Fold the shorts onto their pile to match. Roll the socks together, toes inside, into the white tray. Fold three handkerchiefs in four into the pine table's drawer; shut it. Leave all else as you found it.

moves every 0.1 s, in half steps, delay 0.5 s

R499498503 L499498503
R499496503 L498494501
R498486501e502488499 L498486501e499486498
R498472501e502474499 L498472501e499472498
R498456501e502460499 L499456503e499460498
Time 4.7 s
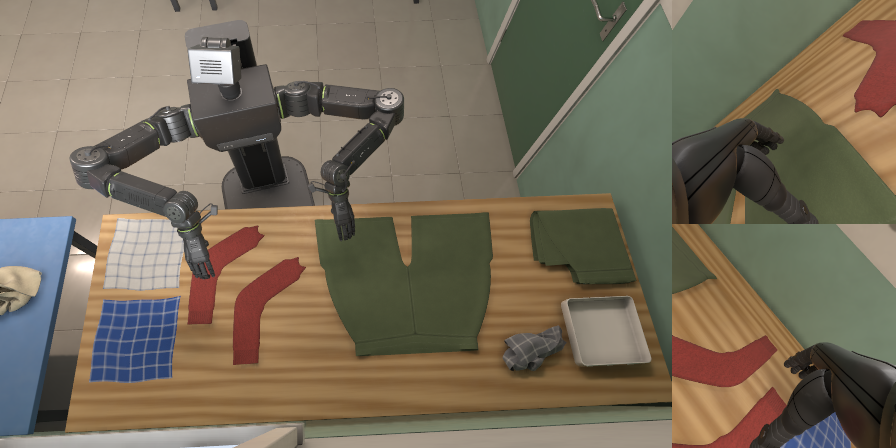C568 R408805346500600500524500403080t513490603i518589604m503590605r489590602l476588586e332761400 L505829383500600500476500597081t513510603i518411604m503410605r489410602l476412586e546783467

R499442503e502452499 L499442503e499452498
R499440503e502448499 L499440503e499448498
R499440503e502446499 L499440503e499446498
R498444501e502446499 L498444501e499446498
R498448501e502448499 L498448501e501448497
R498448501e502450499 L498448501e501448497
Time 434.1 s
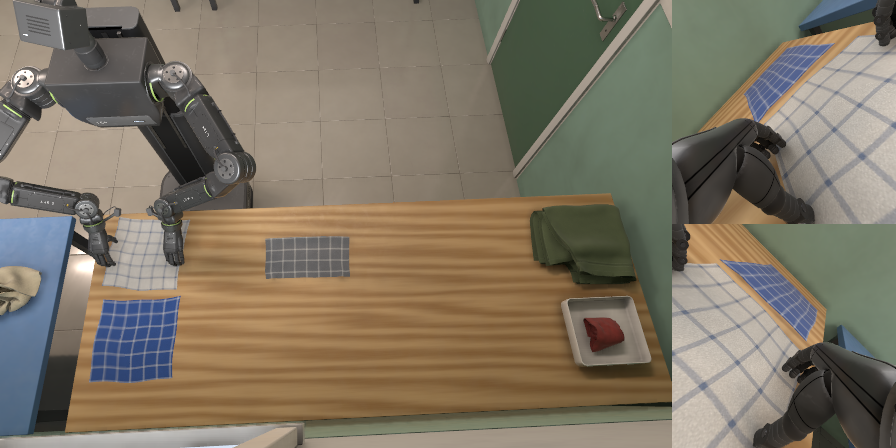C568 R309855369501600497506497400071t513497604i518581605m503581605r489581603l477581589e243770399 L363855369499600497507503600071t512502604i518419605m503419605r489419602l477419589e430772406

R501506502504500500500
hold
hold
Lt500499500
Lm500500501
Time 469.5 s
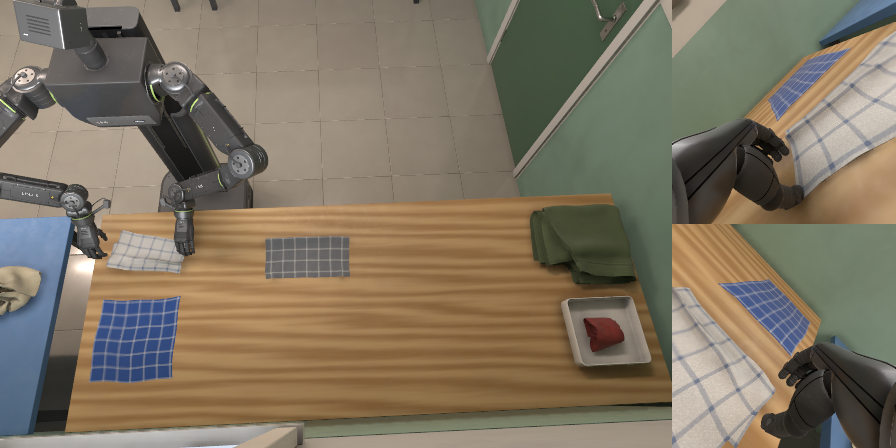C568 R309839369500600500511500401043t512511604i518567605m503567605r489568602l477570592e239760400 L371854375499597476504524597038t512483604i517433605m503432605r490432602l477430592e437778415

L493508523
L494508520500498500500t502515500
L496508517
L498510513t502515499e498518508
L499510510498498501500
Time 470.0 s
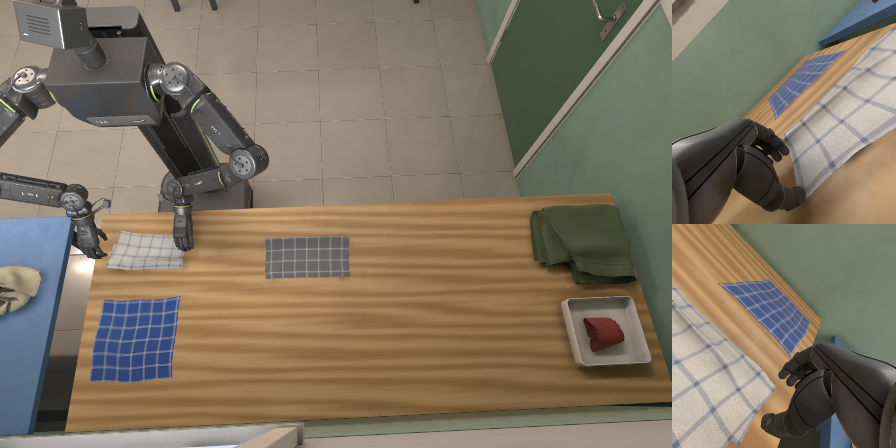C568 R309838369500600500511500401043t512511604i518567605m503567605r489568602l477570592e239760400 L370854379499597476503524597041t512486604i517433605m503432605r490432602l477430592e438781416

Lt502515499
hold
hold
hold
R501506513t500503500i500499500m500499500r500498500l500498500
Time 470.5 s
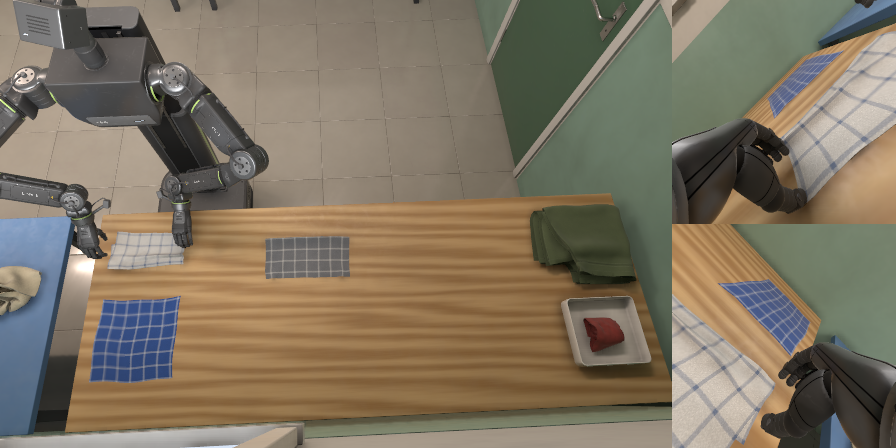C568 R309838369500600500511500401043t512511604i518567605m503567605r489568602l477570592e239760400 L369854382500597476502524597043t513488604i517433605m503432605r490432602l477430592e437783417

R504512526500502500500t501510499i500495500m500497500r500496500l500496500 Lt502512500
R506520541502504499500t500501500i500499500m500499500 Lt502511500
R506526548502506499500t501512498i500493499m500496499r500496500l500496500
R506530552503506501500t500499500i500498500m500498500r500498500l500499500e514528496 Lt503510500
R508534554501506502500t500506500i500496500r500497500l500497500e517530494
R510536550503506501500t501516496i499491498m501495499 Lt503509500
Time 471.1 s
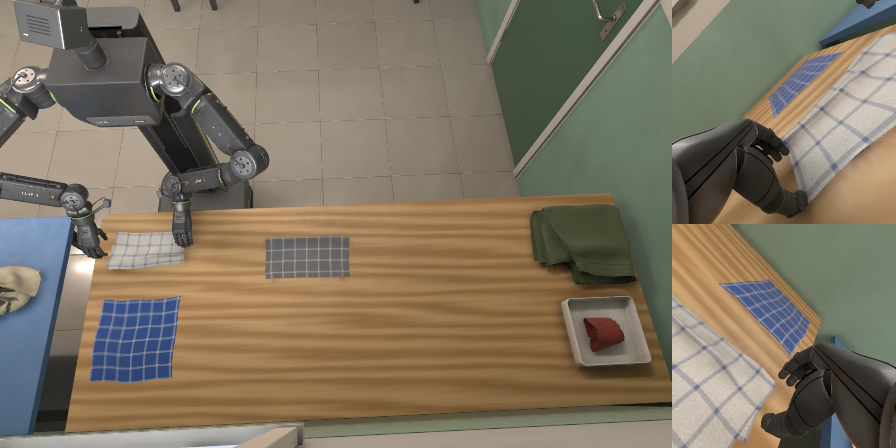C568 R309839370500600499511500401040t513514604i518566605m503566605r489567602l477568592e239761400 L369854382499597476501524597045t513489604i517433605m503432605r490432602l477430592e437784418

R509542546502506499500t500499500i500498500m500497500r500498500l500497500
R507546538502506499500t500503500i500498500 L499508503t502508500
R506550529t499490502i500504501m500500501
R504540518
R502530508 Lt502507501
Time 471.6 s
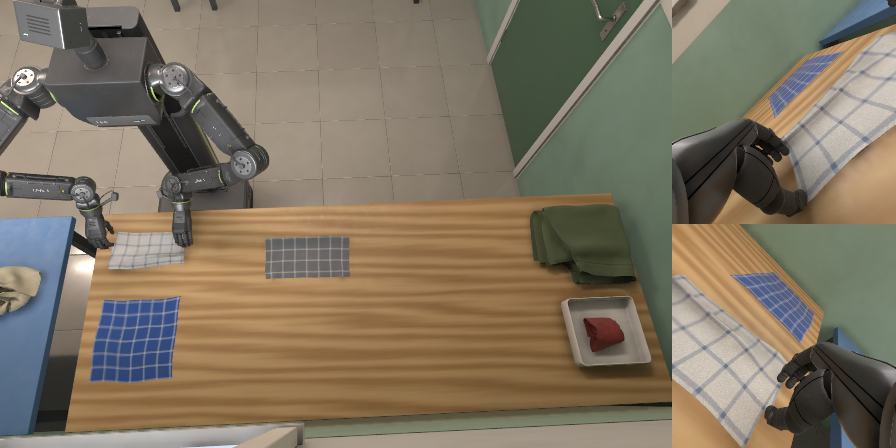C568 R310845380500600501507501400030t513520604i518561605m503563605r489562602l477565592e241766400 L369854382499597476501524597044t513489604i517433605m503432605r490432602l477430592e437784418

R499518503
R498512501 Lt502506501
R499508503e508502498
R499510503 Lt502506500
hold
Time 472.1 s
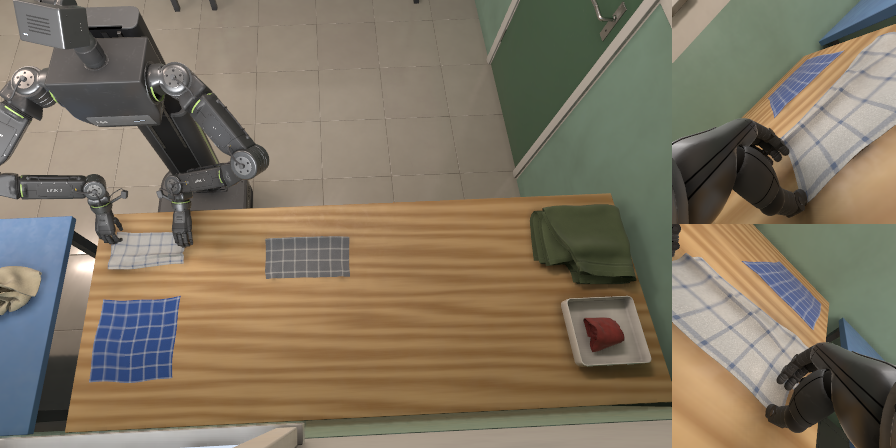C568 R312854386500600502504502400027t513520604i517560605m503561605r489561602l476562592e244775400 L369854382499597476501524597044t513489603i517433605m503432605r490432602l477430592e437784418

Ri501500501
Ri501501501 Lt502506501
Rm500501501
hold
hold
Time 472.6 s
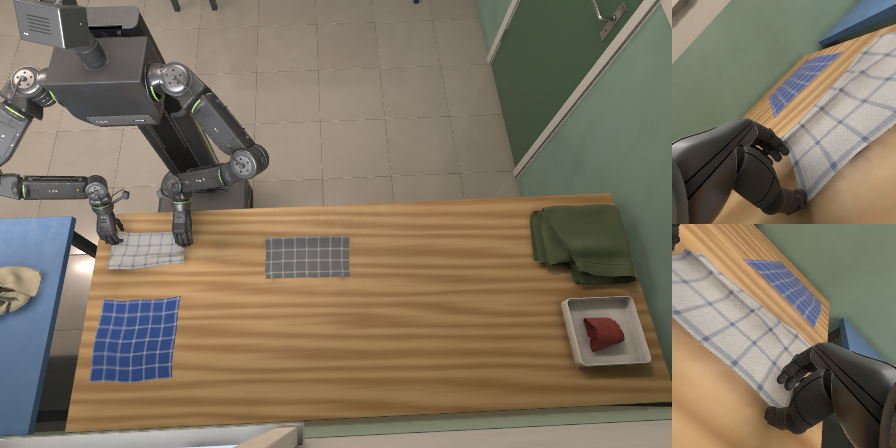C568 R312856386500600501504501400028t512519604i517560605m503560604r489561602l476562592e245776400 L369854382499597476501524597043t513488604i517433605m503432605r490432602l477430592e437784418

Rt500502500i500500501r500496500l500496500
Rt501508499i500497500m500499500r500494500l500495500
R500510504t500502500i500499500m500500501r500497500l500497500
Rt501510498i500495499m500497500r500496500l500497500
R500510507t500498500i501500500m500501500r500501500l501500500 Lt502507501
Rt500505499i500497500m500499500r500498500l501498500
Rt501509498i500494499m500498500r500498500l500498500
Rt501512497i500493499m500497500
R499508506t501514495i500491498m500496499
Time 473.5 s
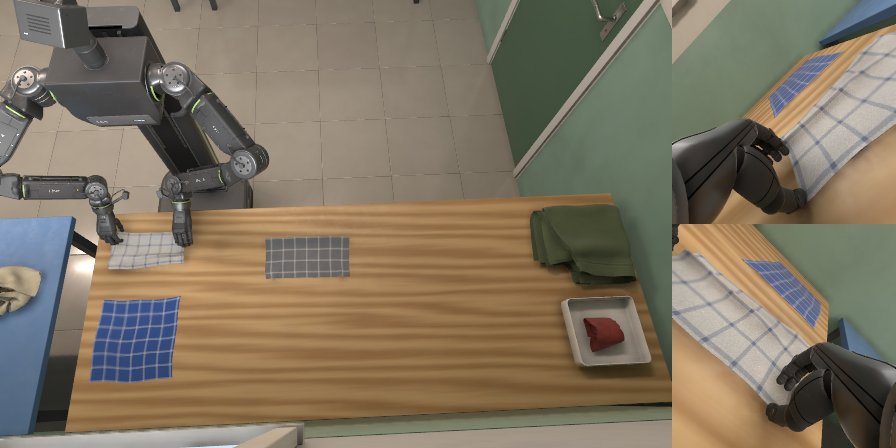C568 R312856386500600500503500400023t513523604i517559605m504559605r489556602l476558592e245776400 L369854383499597476501524597043t513488604i517433605m503432605r490432602l477430592e437784418

R500508507t500506498i500495499m500497500r500498500l500498500
Rt499487504i500505502m500501502r500503500l500503500
R500506507i500508503m500503503
Ri500509503r500503500l500503500 Lt502508500
R499508506t499492502i501509503m499503503
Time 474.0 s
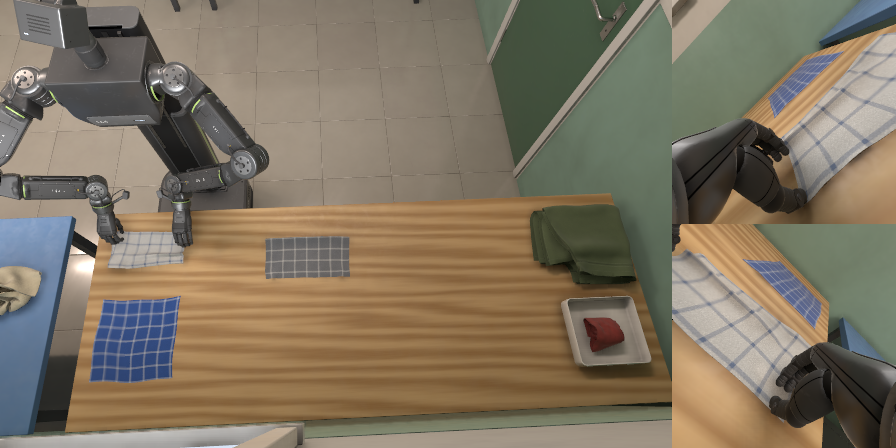C568 R312856386500600500504500400008t514534601i517553604m504556604r489554602l477556592e245776400 L369854382499597476501524597043t513488604i517433605m503432605r490432602l477430592e437784418

R499508506t499493502r500499500l500499500
Rt499494501
R499510506t500498500i500503501m500500501r500498500l500498500
R497510507t500499500m500499501r500499500
Rt500503500i500499500m500499500r500496500l500495500
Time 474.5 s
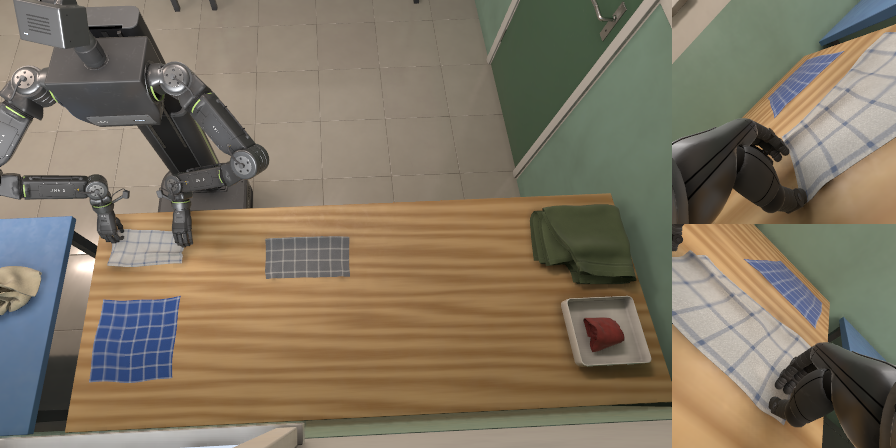C568 R312856387500600501504501400012t513529603i517552604m504554604r489556602l476558592e245776400 L369854383499597476501524597043t513488604i517433605m503432605r490432602l477430592e437784418

R497510507t501510498i500495499m500497499r500494500l500494500 L499510503499500498500
Rt502517495i500491498m500496499r500495500
R499510506t502517494i500490497m500495499
Rr500498500l501498500
Rt500506498i500495499r500498500 Lt502509501
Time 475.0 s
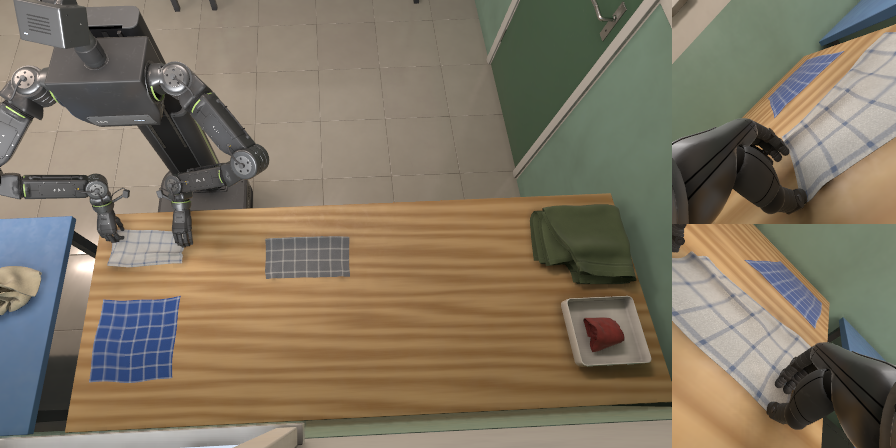C568 R312856387500600500504500400018t513524604i517554605m503555605r489555602l476557592e245776400 L369854382499597476501524597043t513488604i517433605m503432605r490432602l477430592e437784418

R499508506
Rl500499500
Rt500504499i500495499r500499500l500499500 Lt502509500
Rr500499500l500498500 L501510502
Rt500502500i500496499
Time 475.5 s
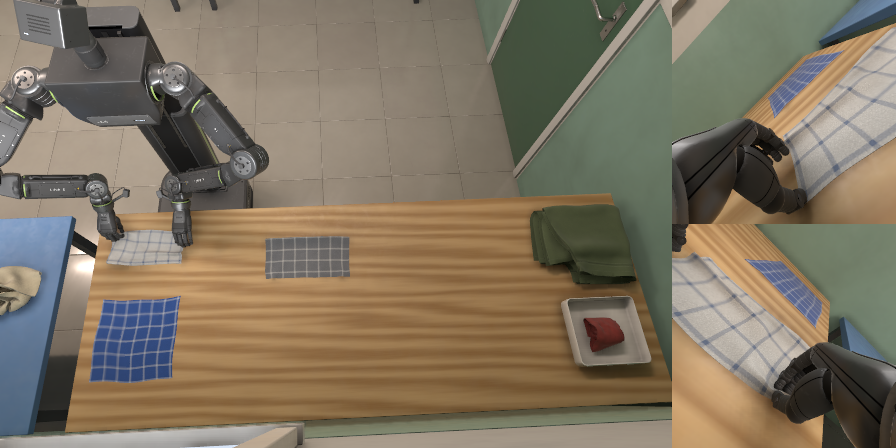C568 R312856388500600501504501400000t514537601i518549604m503550604r489549602l476550592e245776400 L369854383500597476501524597043t513488604i517433605m503432605r490432602l477430592e437784417

Rt500501500r500499500 Lt502510500
Rt500499501i500498500
Rt500498501i500499500r500499500
Rt500497501m500501500
Rt500497501m500501501r500499500l500499500
Rt500497501i500501501
hold
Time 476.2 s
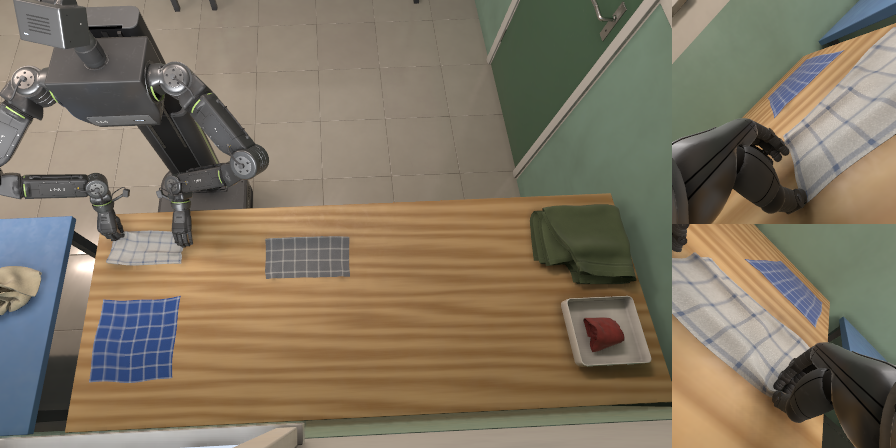C568 R312856388500600501504501400000t513536602i518548604m503550604r489546602l477548592e244776400 L369854382500597476501524597043t513488604i517433605m503432605r490432602l477430592e437784417

Rt500498501i500502501
hold
Lt501510500
Rl500501500
Rr500504500l500504500
R498506504t501500500r500501500l500501500
R499506506498500501500t501507498i500498500m500499500l500499500
Rt502513495i500495498m500498499r500498500
Rt502515494i499493498m500497499
hold
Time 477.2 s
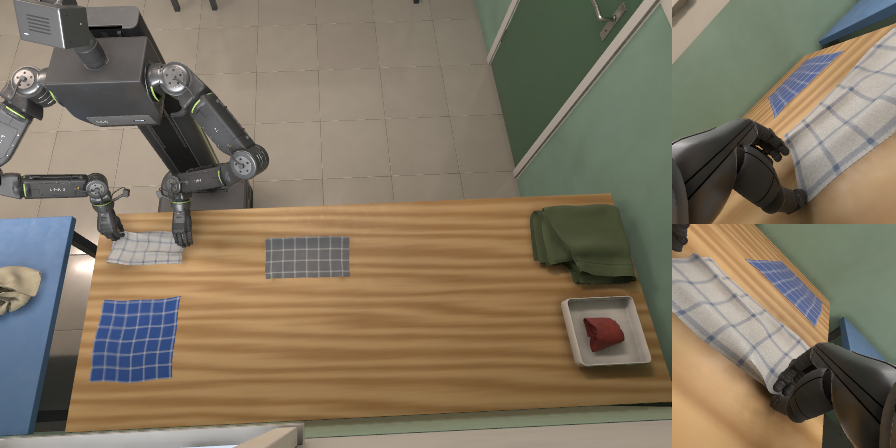C568 R312856388500600501504501400004t512532604i518547604m503549604r489545602l477547592e244776400 L369854382500597476501524597044t513488604i517433605m503432605r490432602l477430592e437784417

R499504503r500499500
Rt502512495
Rm500498500
Rr500499500l500499500
Rt502513495
